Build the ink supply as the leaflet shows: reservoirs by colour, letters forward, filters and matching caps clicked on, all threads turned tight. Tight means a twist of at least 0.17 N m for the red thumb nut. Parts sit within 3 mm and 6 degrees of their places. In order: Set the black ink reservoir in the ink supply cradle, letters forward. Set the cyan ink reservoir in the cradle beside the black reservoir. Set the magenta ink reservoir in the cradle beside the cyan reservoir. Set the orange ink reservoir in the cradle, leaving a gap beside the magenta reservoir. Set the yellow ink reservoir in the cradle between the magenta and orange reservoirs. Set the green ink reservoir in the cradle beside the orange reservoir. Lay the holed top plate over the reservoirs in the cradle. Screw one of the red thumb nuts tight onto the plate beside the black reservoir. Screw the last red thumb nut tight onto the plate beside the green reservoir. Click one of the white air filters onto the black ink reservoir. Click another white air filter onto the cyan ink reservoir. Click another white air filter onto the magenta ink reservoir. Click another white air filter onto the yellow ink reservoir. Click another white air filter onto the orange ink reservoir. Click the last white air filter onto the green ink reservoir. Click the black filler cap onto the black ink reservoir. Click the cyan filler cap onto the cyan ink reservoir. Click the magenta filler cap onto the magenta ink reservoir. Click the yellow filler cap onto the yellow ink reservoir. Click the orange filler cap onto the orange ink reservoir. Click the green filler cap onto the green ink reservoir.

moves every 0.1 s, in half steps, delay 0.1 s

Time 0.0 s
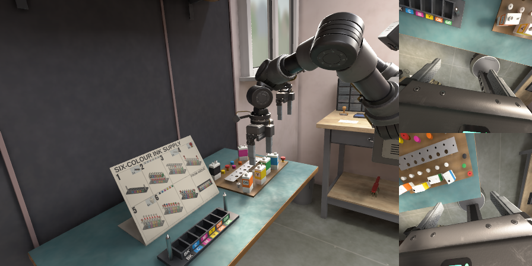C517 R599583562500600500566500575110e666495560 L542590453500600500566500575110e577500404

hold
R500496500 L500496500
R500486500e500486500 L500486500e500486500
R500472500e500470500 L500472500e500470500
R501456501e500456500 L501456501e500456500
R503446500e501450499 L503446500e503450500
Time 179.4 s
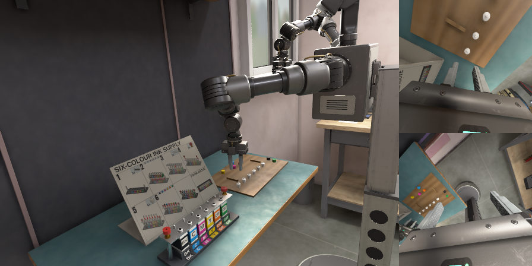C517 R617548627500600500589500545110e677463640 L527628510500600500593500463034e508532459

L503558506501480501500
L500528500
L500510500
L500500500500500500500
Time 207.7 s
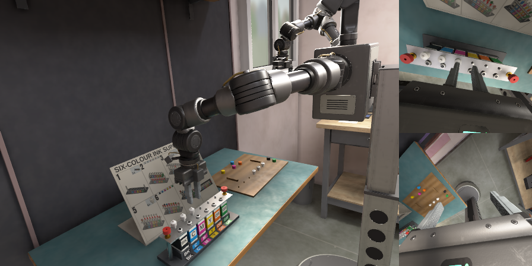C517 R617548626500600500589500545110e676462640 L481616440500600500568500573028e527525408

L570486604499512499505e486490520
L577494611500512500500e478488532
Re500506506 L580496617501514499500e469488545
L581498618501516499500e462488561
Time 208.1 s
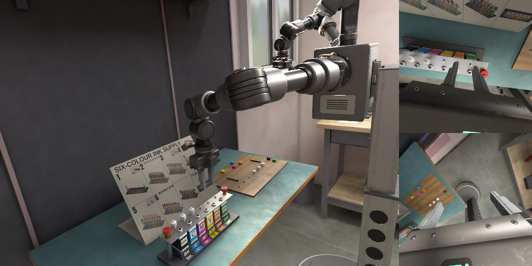C517 R617548626500600500589500545110e676462640 L494614459499600500574501568033e525523411

L581500618501516499500e457494575
L581500618501516499500e454494586
L581502618501516499500
L580500619501518499500
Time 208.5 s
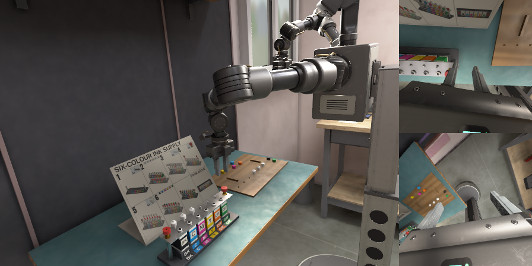C517 R617548626500600500589500545110e676463641 L510614481500600500580500559033e517521424

L580500619501518499500
L580500617499518499500e463496638
L581500618500516500500e472494647
L580502617500516500500
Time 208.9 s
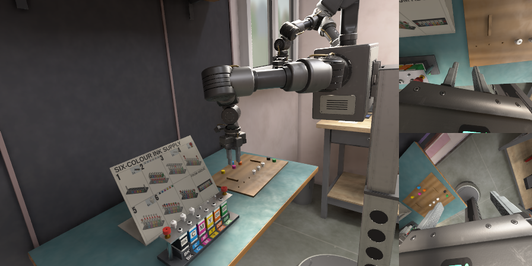C517 R617548626500600500589500545110e676463641 L526614504500600500587500550033e509521448

L580506617501516499500
L578518615501516499500
L575532610501514499500
L568556600500514500500e528546634
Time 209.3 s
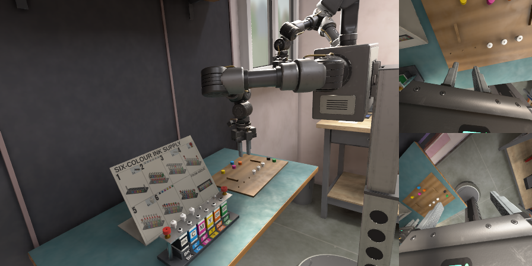C517 R617548626500600500589500545110e676463641 L541616526500600500592500540033e508523478

L561576587500512500500e533560614
L543590562500510500500e531566581
L527590536501508499500
L510574515503506500500
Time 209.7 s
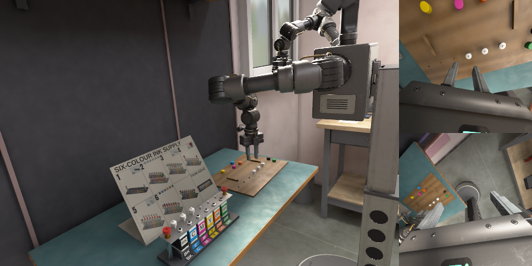C517 R617548627500600500589500545110e676463641 L552631541500600499594500533033e514533501

L502554504501504501500
L499528499
hold
L500500500
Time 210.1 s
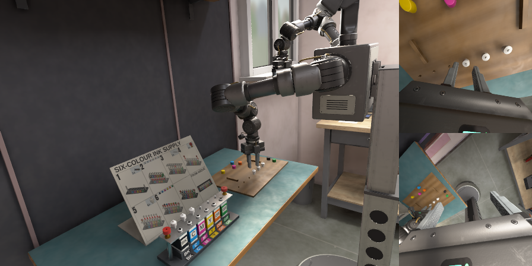C517 R617548626500600500589500545110e676463641 L552640543500600500595500531033e517542503

hold
L500500500
L500510500
L503528500
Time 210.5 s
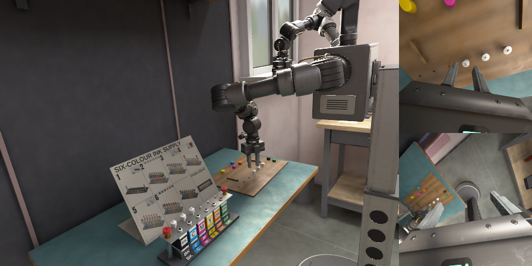C517 R617548626500600500589500545110e676463641 L552640543500600500595500531033e517542503

L503540500
L501542501
L500532500500500500496
hold
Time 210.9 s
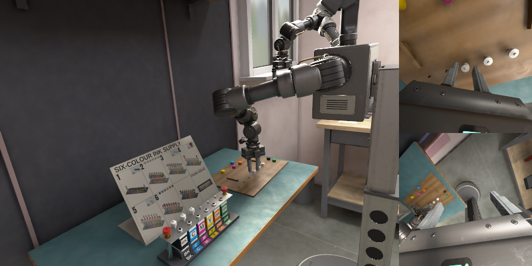C517 R617548626500600500589500545110e676463641 L553647543500600500595500531033e518547503

hold
L500500500
L500500500500500500479
hold
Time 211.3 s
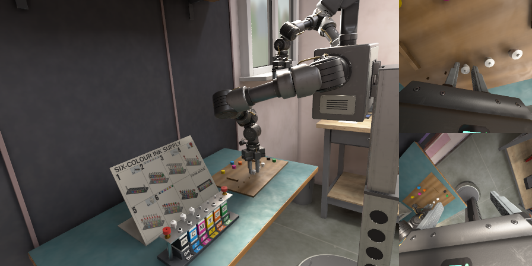C517 R617548626500600500589500545110e676463641 L553648543500600500595500531022e518549503

hold
hold
L500488500
L500468500
L497436497e487450499
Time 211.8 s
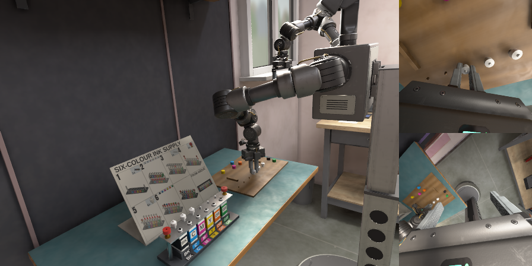C517 R617548626500600500589500545110e676463641 L553648543500600500595500531017e518548503

L495406490500496500500e480428489
L484388476500492500500e474410472
L472386457500488500500
L456400433499486499500
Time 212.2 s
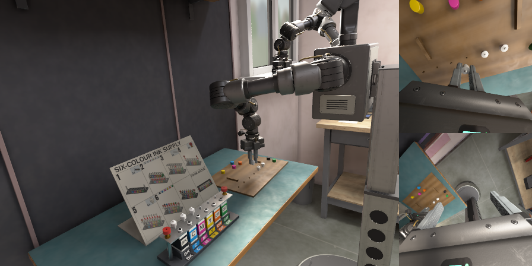C517 R617548626500600500589500545110e676463641 L552632541500600500594500533017e515536501

Re499500499 L444420414499486499500e469416396
L432444397499484499500e474428373
L426466389500484500500e482448359
L426484386500484500500
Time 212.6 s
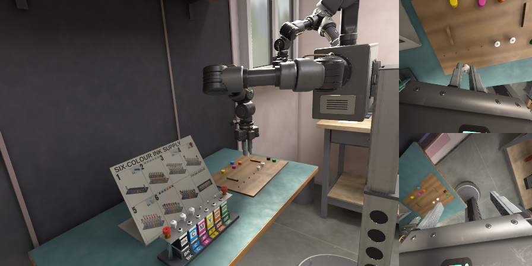C517 R617548626500600500589500545110e676463641 L541615526500600500591500542017e509520482

L423494386499484501500
L423498386497482500500
L423500386499482499500
L423500386500482500500
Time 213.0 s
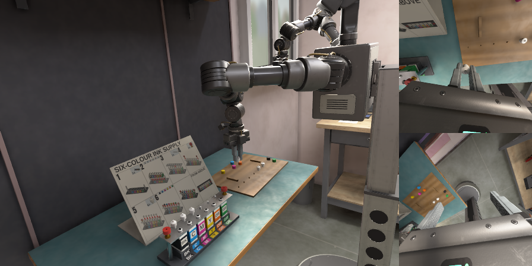C517 R617548626500600500589500545110e676463641 L527613505500600500586500552017e508518454

L425500388501482501500e540502376
L425500388499484501500
L426500389499484501500
L426502389499484501500
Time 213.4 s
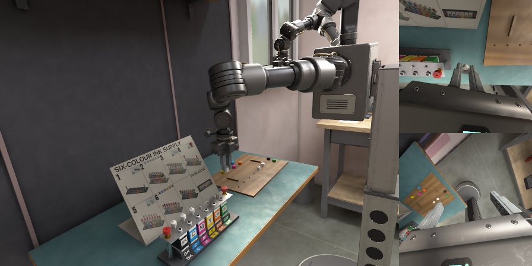C517 R617548626500600500589500545110e676463641 L513613486500600501580499560017e515519428

L428500393499484501500
L428502393499486501500
L426504395500488500500
L431510399500490500500
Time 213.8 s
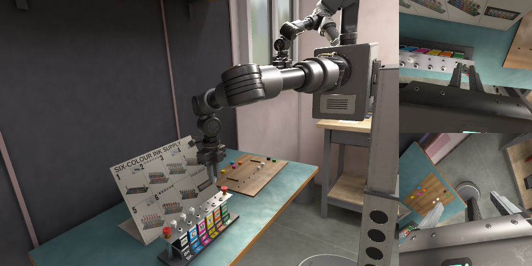C517 R617548626500600500589500545110e676463641 L497614462500600500572500569017e524521413

L441514411499490501500
L456520433
L472526460499496501500
L485522481
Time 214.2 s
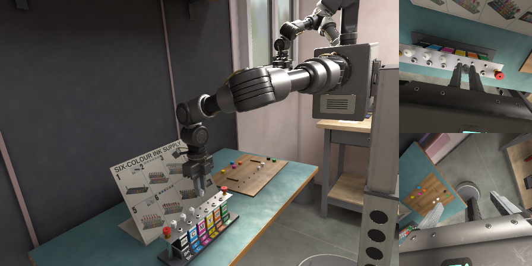C517 R617548626500600500589500545110e676463641 L486616445501600500568499573017e527523408

hold
hold
L501500501
hold
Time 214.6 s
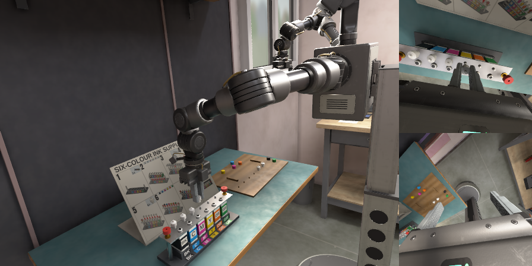C517 R617548626500600500589500545110e676463641 L484619442500600500567500574017e527524408

hold
L503506500
L506512497
L506518497
L503520497
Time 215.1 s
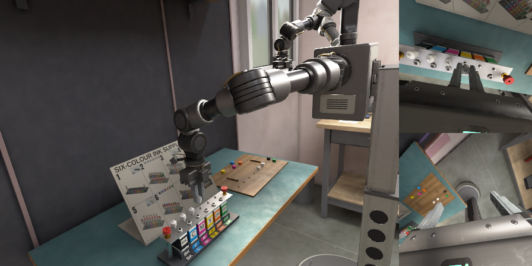C517 R617548626500600500589500545110e676463641 L484620442500600500567500574017e527524408

L500524500
L500524500
L501516501
hold
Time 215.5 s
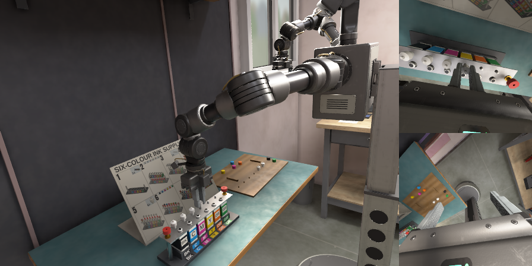C517 R617548626500600500589500545110e676463641 L484625442500600500567500574017e526526409

hold
L500500500
hold
L500504500
L500514500
L500520500
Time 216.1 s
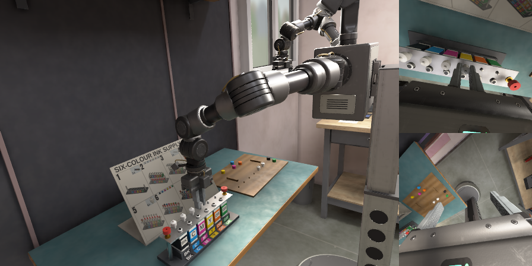C517 R617548626500600500589500545110e676463641 L484625442500600500567500574017e526526409

L500526500
L500530500
hold
L500524497
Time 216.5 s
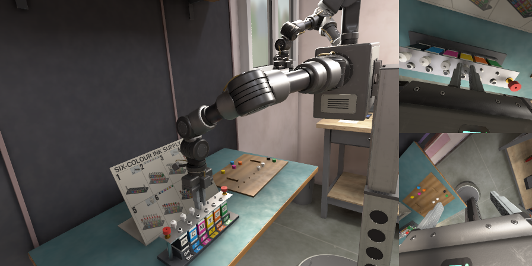C517 R618548626500600500589500545110e676463641 L484626442499600500567501574017e526526410

L500514497
L500506497
L500498500
L500496500
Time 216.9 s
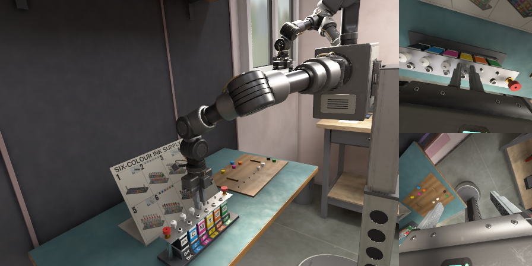C517 R618548626500600500589500545110e676463641 L484626442499600500567501574017e526526410

hold
hold
L501496501
hold
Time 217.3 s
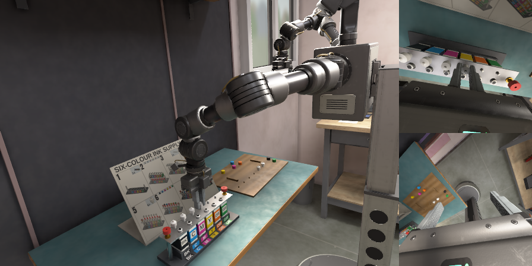C517 R617548626500600500589500545110e676463641 L484626442500600500567500574017e526526409

L501496501500500500511
L501498501
hold
L501500499
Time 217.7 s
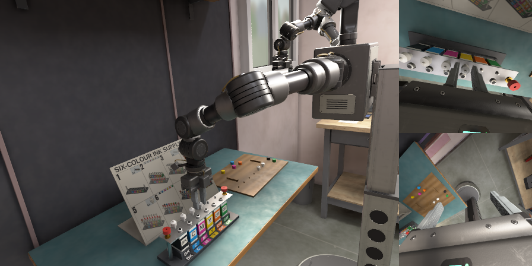C517 R617548626500600500589500545110e676463641 L484625442500600500567500574028e526526409

L500494500
L499480499
L501464501
L509458508
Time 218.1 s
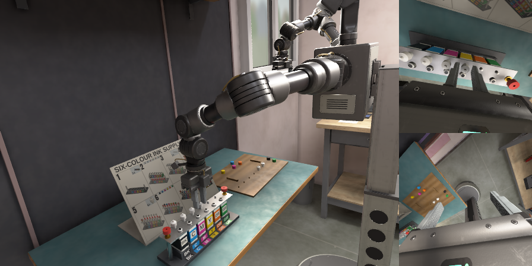C517 R617548626500600500589500545110e676463641 L484624442500600500567500574028e527526409

L516460524500502500500
L531470546500504500500
Re501500499 L544476569500506500503e490486513
L561484590500508500500
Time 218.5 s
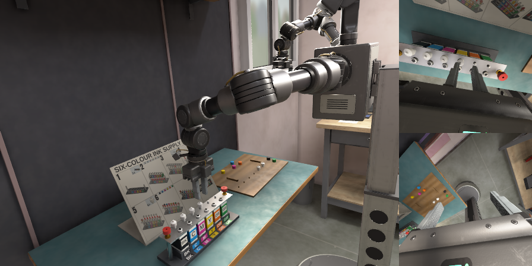C517 R617548626500600500589500545110e676463641 L486617444500600500568500573028e528524407

L571488605500512500505
L577494614499514499500
L578496618499514499500
L580498619501514499500e452484586
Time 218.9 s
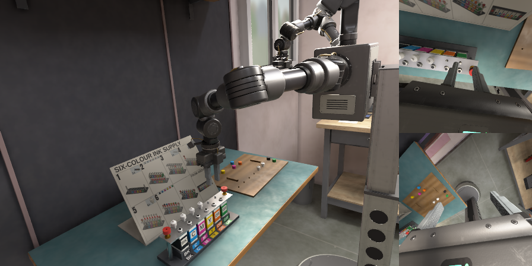C517 R617548626500600500589500545110e676463641 L500614465499600500573501568033e523522414

L581500621501516499500
L581500618501516499500
L583500619501516499500
L581500618501516499500e463496635
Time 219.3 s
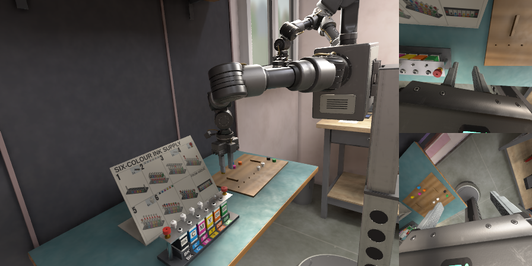C517 R617548626500600500589500545110e676463641 L514614485499600500579501561033e513520433

L580500619500518500500e470496651
L578500618500518500500e482496656
L581500618501518499500e496500659
L581500618501516499500
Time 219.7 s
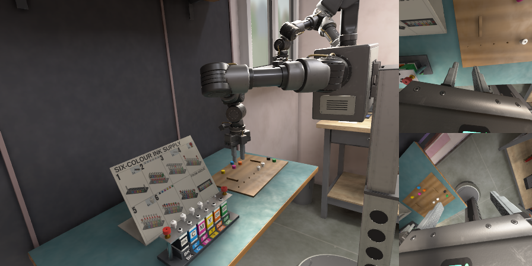C517 R617548626500600500589500545110e677463640 L531614510499600500586501551033e508519462

L580506617501516499500
L578516615500514500500
L575530612500514500500
L571556605500514500500e548546627
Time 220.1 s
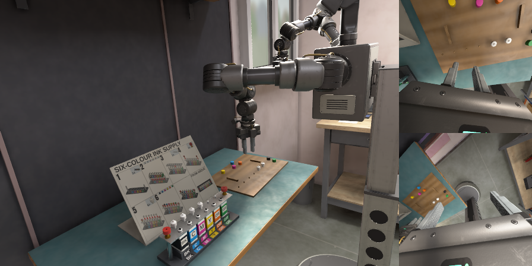C517 R617548626500600500589500545110e676463641 L547615533500600500591500542033e511521492

L559578589501514499500e547560602
L541590561501512499500
L525588537503508500500
L510576515501506501500
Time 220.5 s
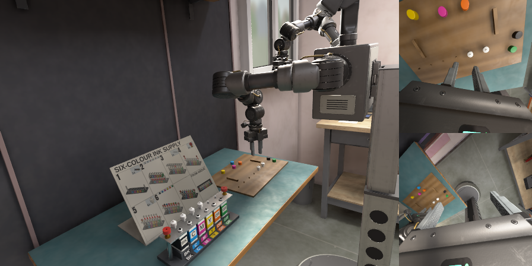C517 R617548627500600500589500545110e676463640 L559628551500600499594500533033e520531513

L502556504
L500528500
L499512499
hold
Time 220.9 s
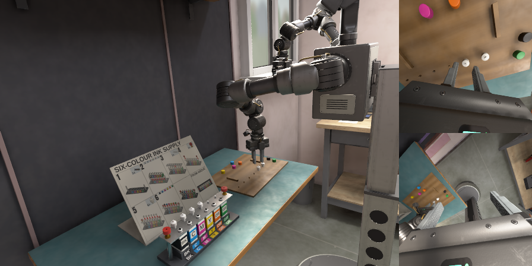C517 R617548626500600500589500545110e676463641 L561639553500600500595500531033e523541516

hold
hold
L501518499
L501536499
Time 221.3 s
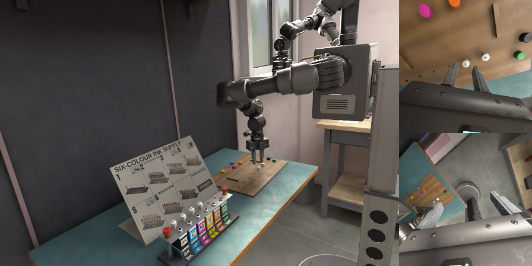C517 R617548626500600500589500545110e676463641 L561640553500600500595500531033e523541515

L501546499
L500538500500500500496
L500524500
L500510500
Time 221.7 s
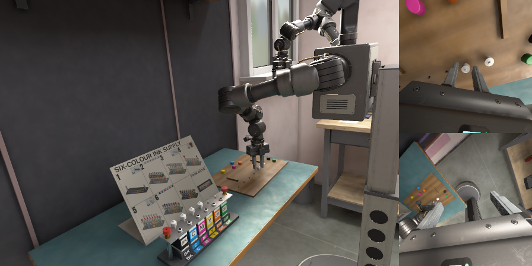C517 R617548626500600500589500545110e676463641 L561648553500600500595500531029e524547515

hold
L501500499500500500479
hold
hold
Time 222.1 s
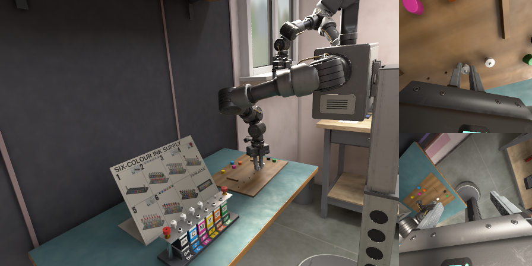C517 R617548626500600500589500545110e676463641 L561648553500600500595500531018e525548515

hold
L500496500
L500476500e494478503
L499452499e489460500
L496418493500496500500e481438493
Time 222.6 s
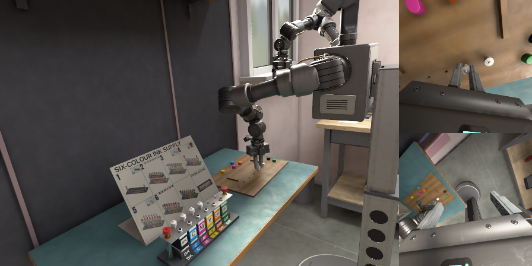C517 R617548626500600500589500545110e676463641 L561646553500600500595500531017e524546515

L490394485500492500500e474420481
L478382465500490500500e466408463
L463388443500488500500e459408436
L447408419499488499500
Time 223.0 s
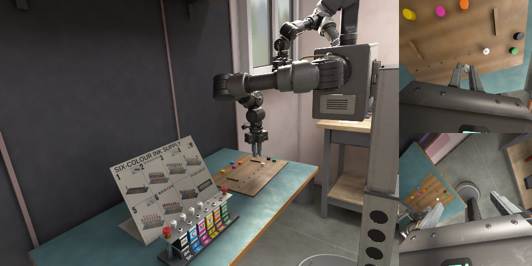C517 R617548627500600500589500545110e676463641 L558626548500600500594500535017e520532512

L435434403499486499500
L427460390499484499500
L423478383500482500500
L422490382500484500500e477486346
